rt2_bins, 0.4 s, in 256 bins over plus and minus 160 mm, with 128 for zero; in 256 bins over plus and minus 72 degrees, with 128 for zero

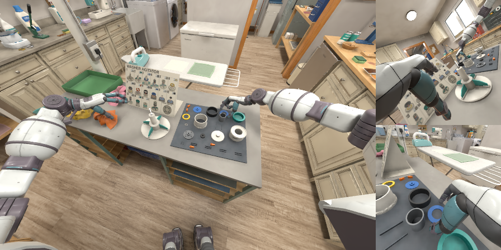R 758 -353 32, -12 44 -89, 96 27 0, 49, tips 22 10 154, 22 106 155, 9 54 93. L 717 345 174, 22 -55 -80, -31 74 -60, 119, tips 21 14 152, 30 -130 154, 6 -130 154. Base. Head -6 52. Camera 148 -8 701, 61 -7 -79, -11 -99 0

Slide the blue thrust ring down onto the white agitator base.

0 128 128 127 128 128 128 162 128 132 128 128 125 128 128 128 128 128 128 128 128 128 128 0 128 128 128 128 128 128 128 128 128 128 128 128 128 128
